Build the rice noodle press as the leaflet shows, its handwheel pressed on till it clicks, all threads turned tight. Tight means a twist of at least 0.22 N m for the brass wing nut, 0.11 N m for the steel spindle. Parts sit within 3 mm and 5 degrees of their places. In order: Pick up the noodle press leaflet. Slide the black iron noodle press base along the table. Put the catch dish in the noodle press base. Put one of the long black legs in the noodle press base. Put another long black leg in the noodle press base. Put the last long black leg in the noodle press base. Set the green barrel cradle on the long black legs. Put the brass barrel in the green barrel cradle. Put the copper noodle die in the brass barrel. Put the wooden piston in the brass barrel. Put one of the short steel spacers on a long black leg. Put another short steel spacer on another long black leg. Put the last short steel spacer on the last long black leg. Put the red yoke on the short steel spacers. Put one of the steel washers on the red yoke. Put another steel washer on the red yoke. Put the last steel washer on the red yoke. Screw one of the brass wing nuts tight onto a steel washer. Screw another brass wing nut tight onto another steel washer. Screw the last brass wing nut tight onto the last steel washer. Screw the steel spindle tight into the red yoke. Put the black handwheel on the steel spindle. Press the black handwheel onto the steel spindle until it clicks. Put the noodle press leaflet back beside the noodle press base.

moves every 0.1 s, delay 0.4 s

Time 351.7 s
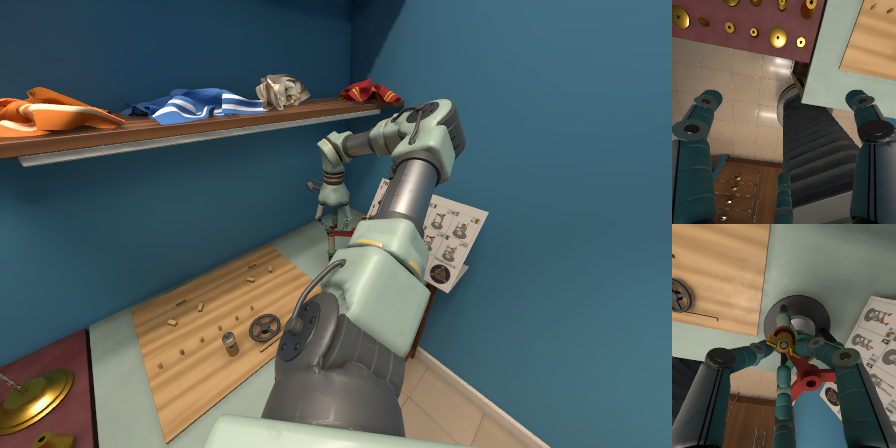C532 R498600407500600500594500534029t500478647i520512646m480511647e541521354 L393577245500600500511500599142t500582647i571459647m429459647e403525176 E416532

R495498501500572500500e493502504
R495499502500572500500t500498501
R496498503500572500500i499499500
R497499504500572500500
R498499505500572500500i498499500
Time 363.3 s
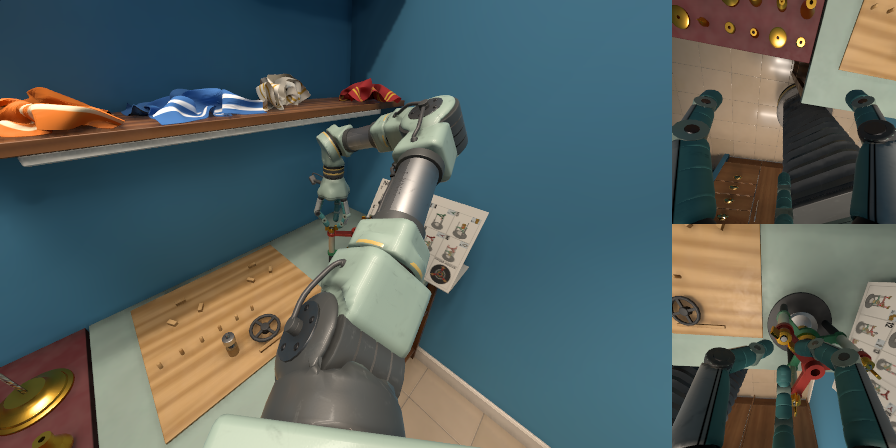C532 R498596407500600500595500531029t500478647i519512647m480511647e541519353 L393577245500600500511500599142t500582647i571459647m429459647e403525175 E416532

R495499497500564500500
R495499498500568500500
R495499499500569500500e495503504
R495499500501569500500
R495499501501569500500
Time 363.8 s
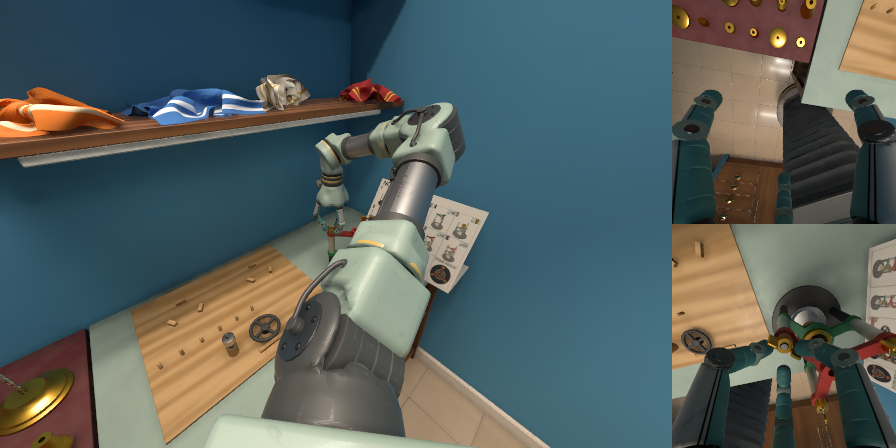C532 R497601406500600500599500488029t500478647i519512647m480511647e541522354 L393577245500600500511500599142t500582647i571459647m429459647e403525175 E416532

R496499502500568500500
R496499504500568501500i499499500
R497499504500568500500e493504505
R498498505500569500500
R500498505500569500500
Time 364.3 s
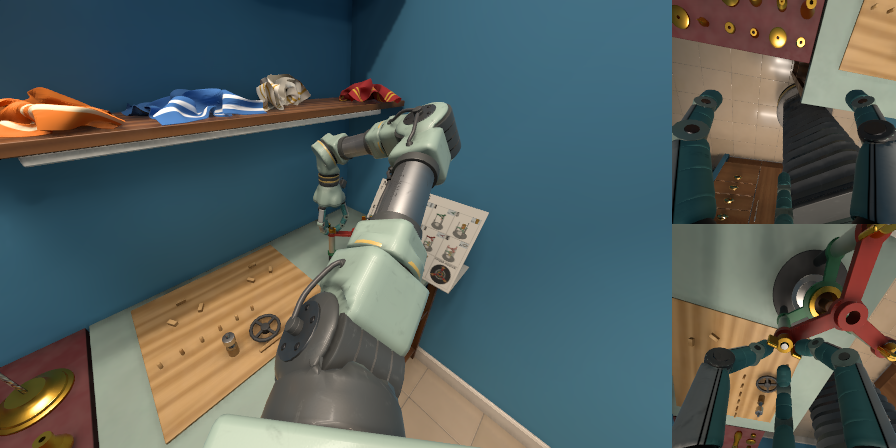C532 R494601406500600500544500410029t500478647i520512647m480511647e540522355 L393577245500600500511500599142t500582647i571459647m429459647e403525175 E416532

R501499505500569500500i498500499
R502499505501569500500
R504499504500569500500e496502503
R505498504501569500500e497503503
R506498503500568500500i497500500
